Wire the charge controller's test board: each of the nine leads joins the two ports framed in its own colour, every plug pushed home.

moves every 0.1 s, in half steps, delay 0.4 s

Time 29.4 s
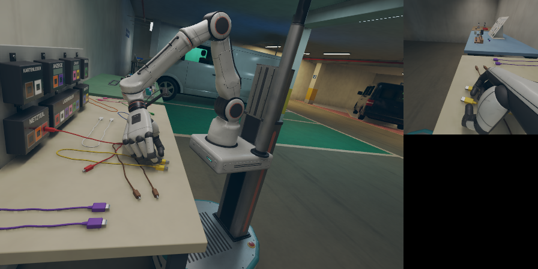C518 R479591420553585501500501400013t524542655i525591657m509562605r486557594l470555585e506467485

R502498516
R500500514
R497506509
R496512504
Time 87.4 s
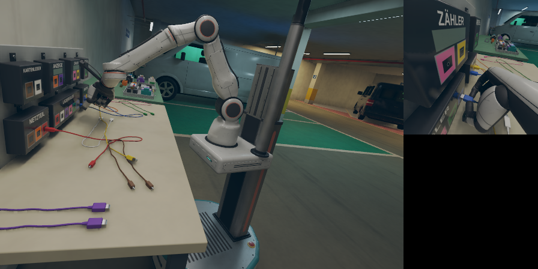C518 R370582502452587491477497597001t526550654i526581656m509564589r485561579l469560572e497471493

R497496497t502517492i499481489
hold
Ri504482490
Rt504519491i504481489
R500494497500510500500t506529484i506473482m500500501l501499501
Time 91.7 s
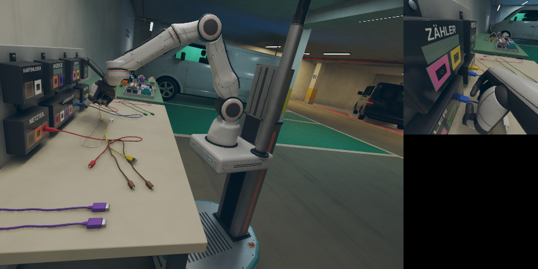C518 R371579502449585488478500598009t524545655i525589657m509561603r486557590l470555581e500469494

R507484498
R514470497
R525462496
R538464500500496500500t500499500
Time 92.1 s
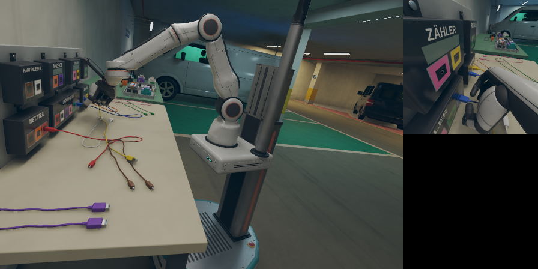C518 R371579502449585488479500598010t524545655i525589657m509562605r486558593l470556584e500469494

R560470518503484500500
R579476536506472500500
R589480551506464500500
R591484561506460500500
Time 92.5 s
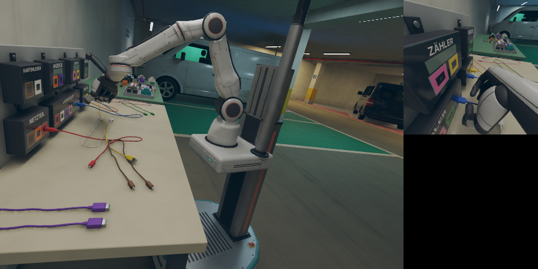C518 R376572501449585488478500597010t524545655i525589657m509562605r486557594l470556585e507465495

R588490567506462500500
R584492565506468500500
R580494564501474501500
R574496564497480503500
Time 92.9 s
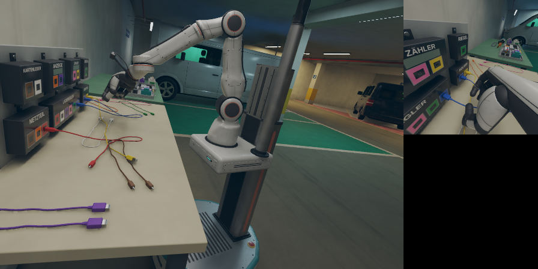C518 R395568511453586479453496588010t524544655i525589657m509562605r486557594l470556585e530459502

R568498564496482504500
R564500560496482502500
R560502556500478500500
R551502551504474498500
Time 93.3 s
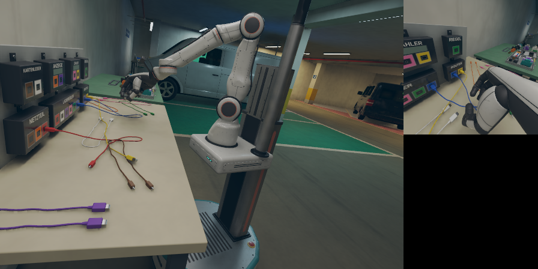C518 R411566523456585471437494577010t524544655i525589657m509562605r486557594l470556585e545458502

R534500537506474497500
R519502521504478496500
R506502508503488497500
hold
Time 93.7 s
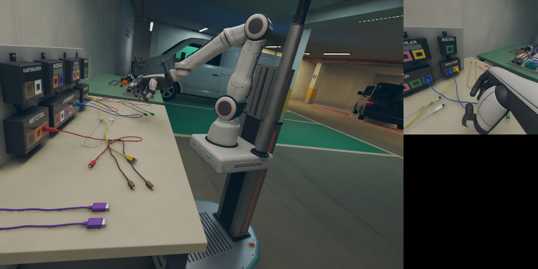C518 R426565537460584463424493564010t524544655i525589657m509562605r486557594l470556585e551459496

hold
R501500499500500500500
hold
hold
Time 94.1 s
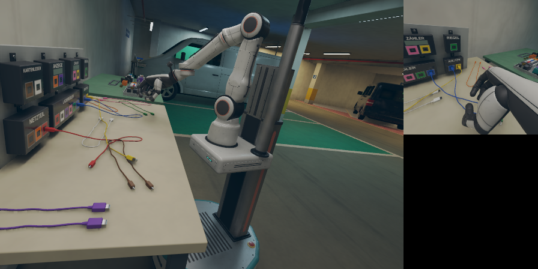C518 R429566540465585461417492556010t524544655i525589657m509562605r486557594l470556585e548459497

hold
hold
R499500499
hold
R499500499
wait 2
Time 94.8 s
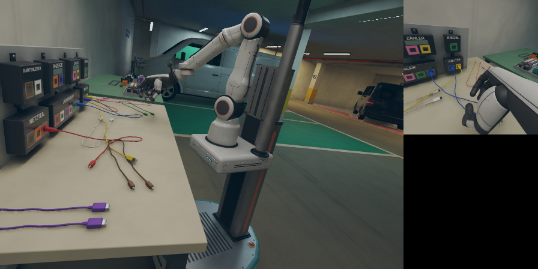C518 R429566539465585461417492556010t524544655i525589657m509562605r486557594l470556585e548459497

hold
B502496500
B508485500
B516473500
B521467500
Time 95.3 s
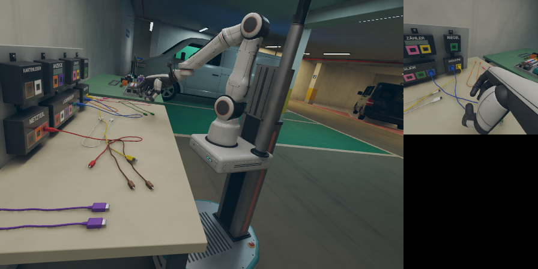C518 R429566539466585461417492556010t524544655i525589657m509562605r486557594l470556585e548459497

B519470500
B512481500
hold
hold
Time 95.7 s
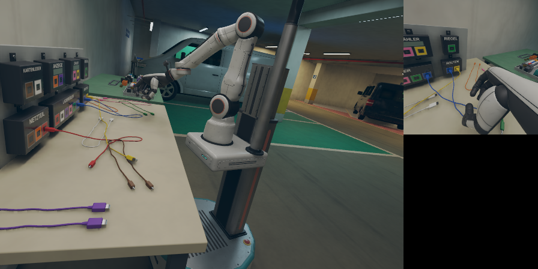C518 R421566544465585461418492556010t524544655i525589657m509562605r486557594l470556585e542459500

hold
hold
hold
hold
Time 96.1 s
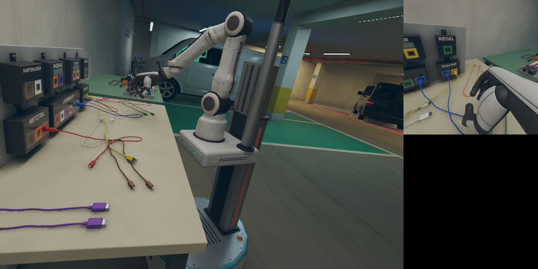C518 R413566548466585460417493556010t524544655i525589657m509562605r486557594l470556585e532459506

hold
R504496507500488500500
R509494517501476499500
R518500533500468497500
R525506543498462496500
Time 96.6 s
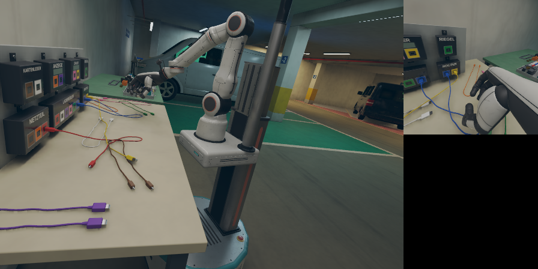C518 R414566548466585461417492556010t524544655i525589657m509562605r486557594l470556585e533459505

R531512551498458496500
R531514554497454494500
R531518554496450496500
R533520556497446497500
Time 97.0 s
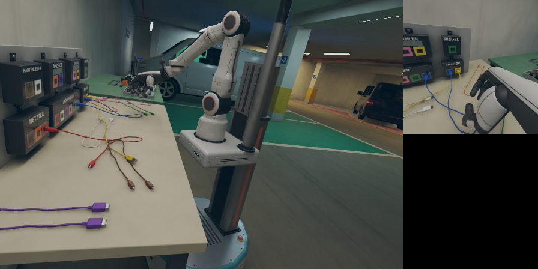C518 R417566553474586455408493539010t524544655i525589657m509562605r486557594l470556585e524458513

R533522553498444496500
R530524547500442497500
R525524543500442497500
R522524538501442496500
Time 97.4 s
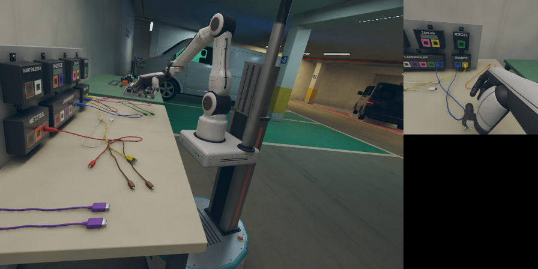C518 R424568562491585449401496510010t524544655i525589657m509562605r486557594l470556585e514461527

R516528529501442496500
R513528521501444496500
R507524513501456496500
R502518504501472496500
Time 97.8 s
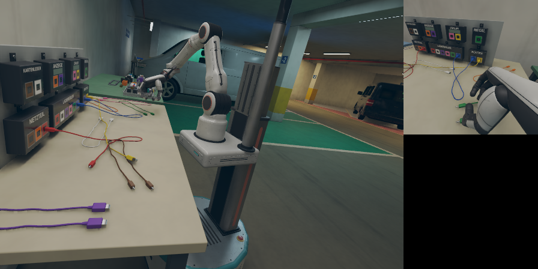C518 R432574574517586451407497462010t524544655i525589657m509562605r486557594l470556585e499472550

R501510499500484497500
R501504499
R501500499500498500500
hold
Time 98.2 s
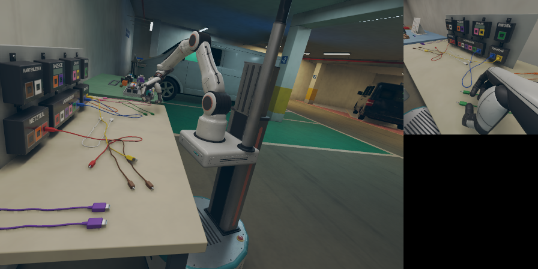C518 R436579579534585461425499433010t524544655i525589657m509562605r486557594l470556585e491480557

hold
hold
hold
hold
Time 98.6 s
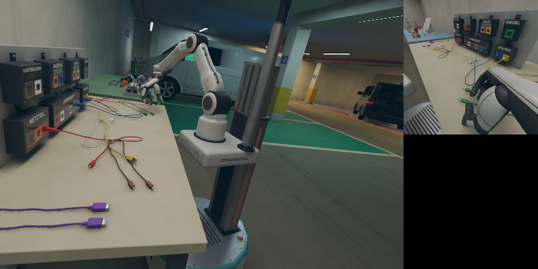C518 R436580580538585464431500428010t524544655i525589657m509562605r486557594l470556585e489482558

hold
R500498497
R501498496
hold
R501498499
hold
R501502496
R505524477
R507546460
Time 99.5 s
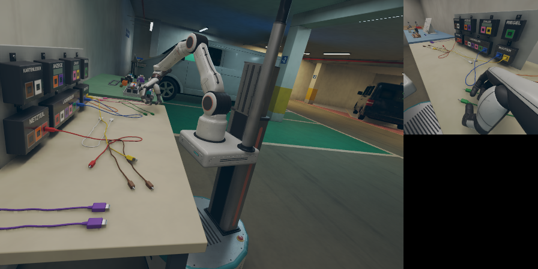C518 R436580579538585464431500428010t524544655i525589657m509562605r486557594l470556585e489482558

R509548462
R506536479
R505522491
R503512497
R504506501
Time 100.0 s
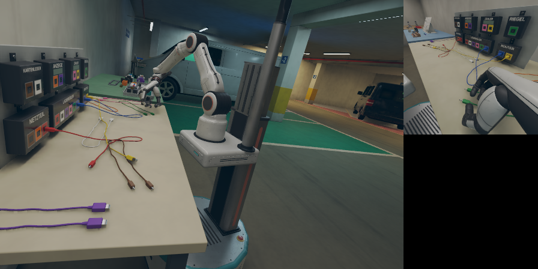C518 R437586575538585463431500428010t524544655i525589657m509562605r486557594l470556585e488481557

R507502507
R509498508
R507498507
R504504504
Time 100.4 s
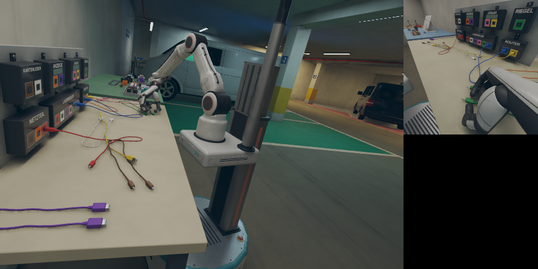C518 R438592572538585463431500428010t524544655i525589657m509562605r486557594l470556585e488482557

R501510501
R500514500
R501514499
hold
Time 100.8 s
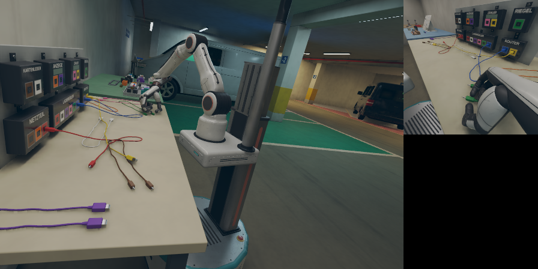C518 R439592574538585463431500428010t524544655i525589657m509562605r486557594l470556585e488482558

Rt500505501i500496501
hold
Ri500496501
R501508496t499503500i500496501
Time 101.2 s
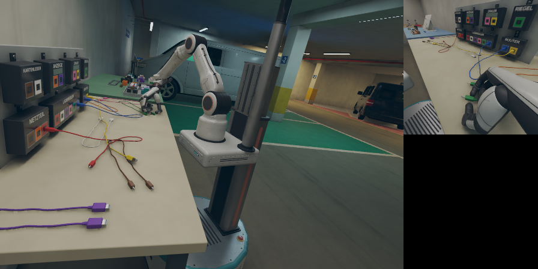C518 R439594574538585464431500428010t525544654i525588656m509562605r486557594l470556585e488483559

Rt498502500i500496501
R503508497t498503500i500496501
Rt498503500i500496500
Rt499501499i500498499
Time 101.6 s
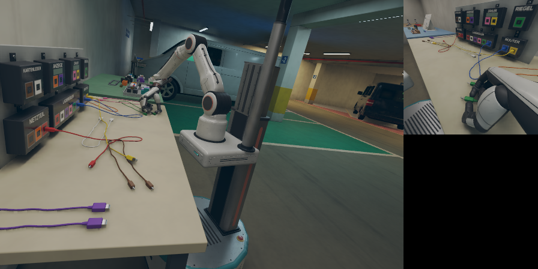C518 R439594574538585464431500428004t526548655i526584656m509562605r486557594l470556585e488483559

Rt499508496i501492496m500500497r500501497l500500497
Rt500515492i502486492m500499495r500500496l501500496
Rt501517492i503484492r500500496l501501496
Rt501517492m500500495r500500496l501501496
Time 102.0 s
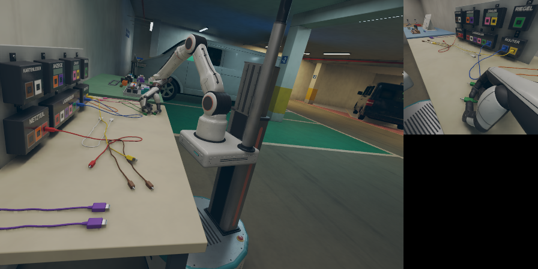C518 R439594574538585464431500428000t526550654i526581656m509562605r486557594l470556585e488483559

Rm500500495r500500496l501501496
Rr500501496
Rm500500496r500501496l500501497
R503500497m500500496r500501496l500501497
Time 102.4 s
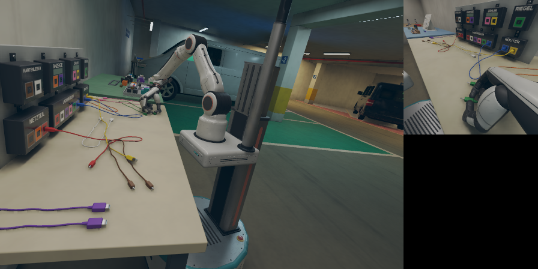C518 R439594574538585464431500428000t526551653i526580655m509561601r486557590l470556581e488483559

R501488496
R500474497m500501496r500501496l500501497
R499464499t500513494i501487493
R494452486501496501500t500509497i501491496m500501497r500501497l500501497
